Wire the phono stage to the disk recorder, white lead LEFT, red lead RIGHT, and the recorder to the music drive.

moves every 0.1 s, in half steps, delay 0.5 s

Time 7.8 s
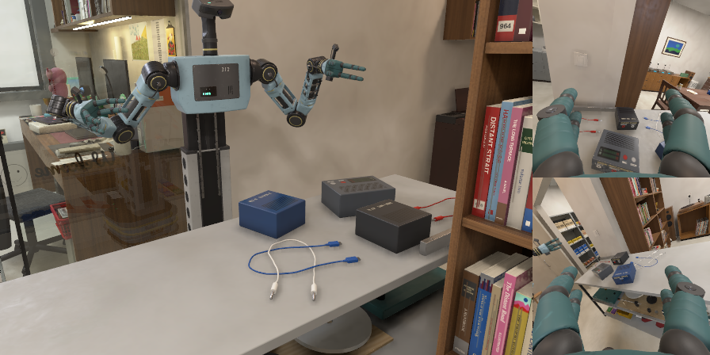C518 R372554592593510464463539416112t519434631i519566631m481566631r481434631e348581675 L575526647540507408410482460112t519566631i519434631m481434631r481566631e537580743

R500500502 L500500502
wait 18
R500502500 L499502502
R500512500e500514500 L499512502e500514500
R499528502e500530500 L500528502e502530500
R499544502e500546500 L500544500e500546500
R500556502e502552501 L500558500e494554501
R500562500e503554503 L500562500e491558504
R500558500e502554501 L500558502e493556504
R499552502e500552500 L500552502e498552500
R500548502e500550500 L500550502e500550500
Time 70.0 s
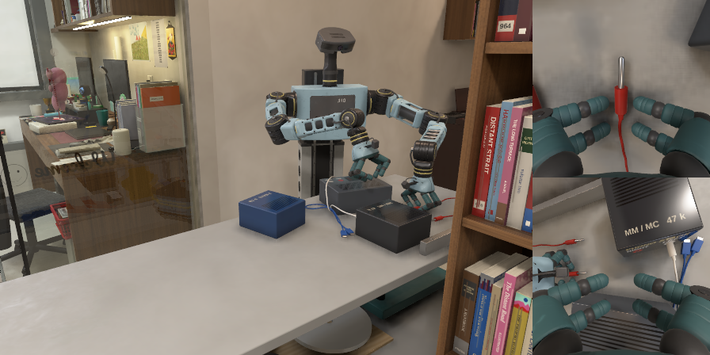C518 R588609574531589467409518463027t519479609i519521609m481521609r481479609e512577639 L633643590500600500453500588025t519520609i519479609m481479609r481521609e665579659

Lt500499500i500500501m500505500r500495500
Lt500501500i500499500m500505500r500495500
Lm500505500r500495500
Lm500505500r500495500
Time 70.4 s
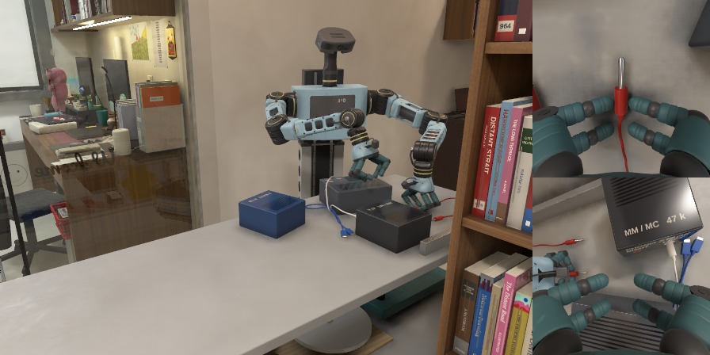C518 R588609574531589467409518463027t519479609i519521609m481521609r481479609e512577639 L633644590500600500453500588013t519514609i519485609m481485609r481515609e665579659

Lm500505500r500495500
Lm500505500r500495500
Lm500501500r500497500
Lt500497498i500504498m500504497r500496497
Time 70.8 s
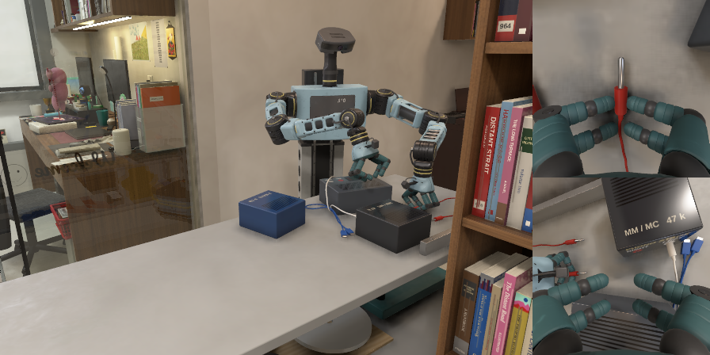C518 R588609574531589467409518463027t519479609i519521609m481521609r481479609e512577639 L633644590500600500453500588011t519513609i519486609m481490609r481510609e665579659

Lt500495496i500508495m500507494r500493494
Lt500493495i500510493m500510492r500491492
L500492502t500494497i500509494
L499474502
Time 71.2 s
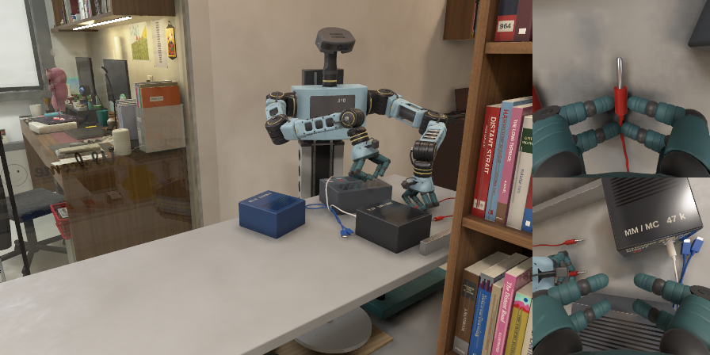C518 R588609574531589467409518463027t519479609i519521609m481521609r481479609e512577639 L633643590500600500453500588013t519514609i519485609m481492610r481507610e665579659

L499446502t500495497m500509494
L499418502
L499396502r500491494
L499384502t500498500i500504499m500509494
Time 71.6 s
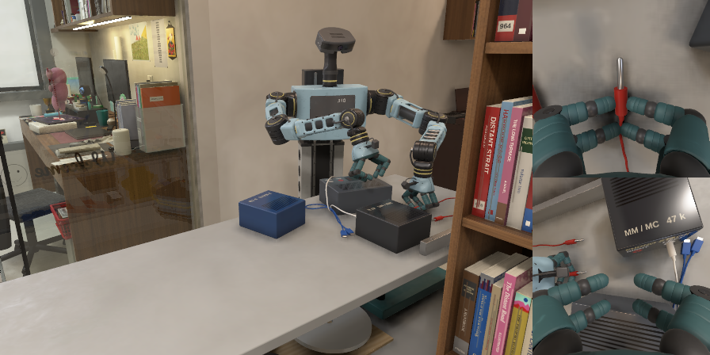C518 R588610574531589467409518463027t519479609i519521609m481521609r481479609e512577639 L633644590500600500453500588009t519512607i519487608m481493608r481506608e664579659

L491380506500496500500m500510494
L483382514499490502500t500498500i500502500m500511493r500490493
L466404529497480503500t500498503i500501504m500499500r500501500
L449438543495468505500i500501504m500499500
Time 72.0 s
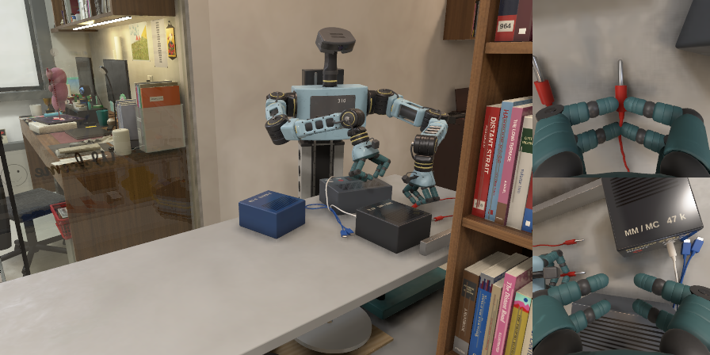C518 R588609574531589467409517463027t519479609i519521609m481521609r481479609e512577639 L633634590500600500453500588000t519508605i519493604m481493608r481506608e666574659

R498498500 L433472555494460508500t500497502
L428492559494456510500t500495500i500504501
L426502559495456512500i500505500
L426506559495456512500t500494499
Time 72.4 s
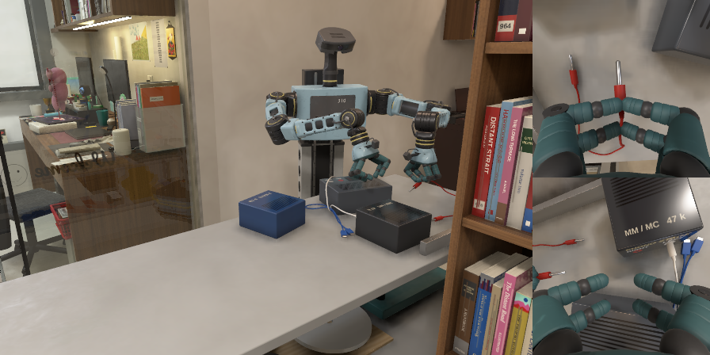C518 R588610574531589467409518463027t519479609i519521609m481521609r481479609e512577639 L632616591500600499451501587000t519507606i519494605m481494609r481506609e667568659

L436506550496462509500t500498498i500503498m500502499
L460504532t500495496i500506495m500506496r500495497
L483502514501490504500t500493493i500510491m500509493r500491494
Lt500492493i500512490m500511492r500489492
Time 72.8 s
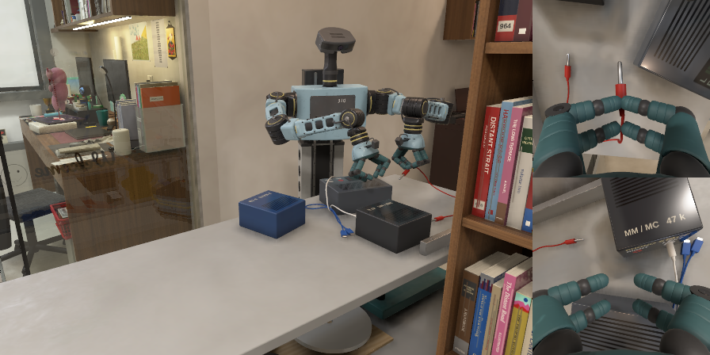C518 R588609574531589467409518463027t519479609i519521609m481521609r481479609e512577639 L620608600496600494431502572000t519506610i519494610m481492610r481508609e671567661

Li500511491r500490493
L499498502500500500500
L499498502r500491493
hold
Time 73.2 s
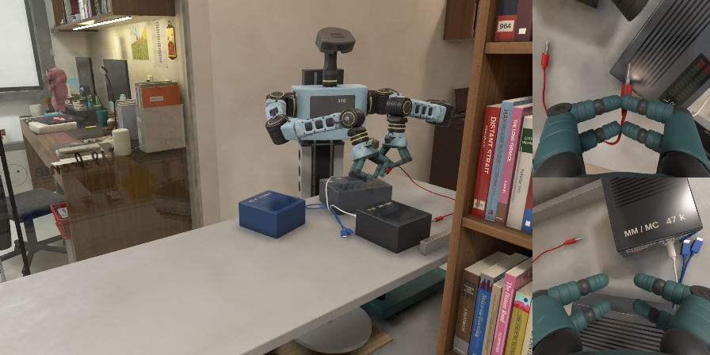C518 R588609574531589467409518463027t519479609i519521609m481521609r481479609e512577639 L611609607493599490418500558000t519505611i519494611m481492610r481508609e671569662

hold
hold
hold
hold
